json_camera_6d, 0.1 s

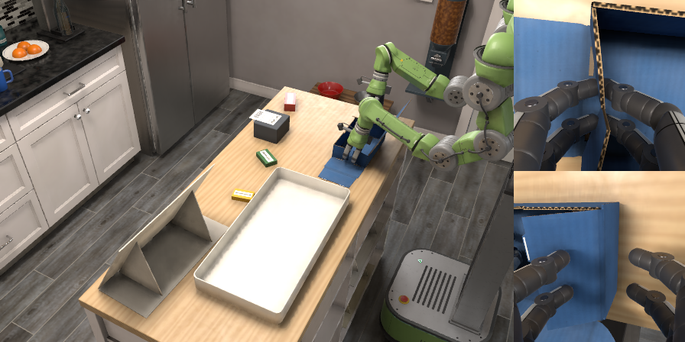R 463 -228 2075, -17 91 38, 49 -25 83, 52, tips 19 -33 146, 18 34 147, -18 34 147, -18 -34 146. L 366 -55 1981, -14 65 75, 47 -62 62, 0, tips 19 5 146, 18 -7 145, -18 -7 145, -18 6 145. Base. Camera 2133, -1 -77 -64
{"right": {"position": [0.463, -0.228, 2.075], "rotation": [-0.854, -0.330, 0.402, 0.491, -0.254, 0.834], "gripper": 0.052, "thumb": [0.019, -0.033, 0.146], "index": [0.018, 0.034, 0.147], "middle": [-0.018, 0.034, 0.147], "ring": [-0.018, -0.034, 0.146]}, "left": {"position": [0.366, -0.055, 1.981], "rotation": [-0.870, -0.442, 0.218, 0.472, -0.622, 0.624], "gripper": 0.000, "thumb": [0.019, 0.005, 0.146], "index": [0.018, -0.007, 0.145], "middle": [-0.018, -0.007, 0.145], "ring": [-0.018, 0.006, 0.145]}, "base": [0.000, 0.000, 0.000]}

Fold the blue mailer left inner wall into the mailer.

{"right": {"position": [0.456, -0.202, 2.083], "rotation": [-0.853, -0.332, 0.403, 0.491, -0.250, 0.834], "gripper": 0.052, "thumb": [0.019, -0.034, 0.147], "index": [0.018, 0.034, 0.146], "middle": [-0.018, 0.033, 0.147], "ring": [-0.018, -0.036, 0.146]}, "left": {"position": [0.368, -0.046, 1.987], "rotation": [-0.875, -0.429, 0.225, 0.468, -0.624, 0.626], "gripper": 0.000, "thumb": [0.019, -0.019, 0.132], "index": [0.018, 0.026, 0.125], "middle": [-0.018, 0.025, 0.126], "ring": [-0.018, -0.025, 0.126]}, "base": [0.000, 0.000, 0.000]}
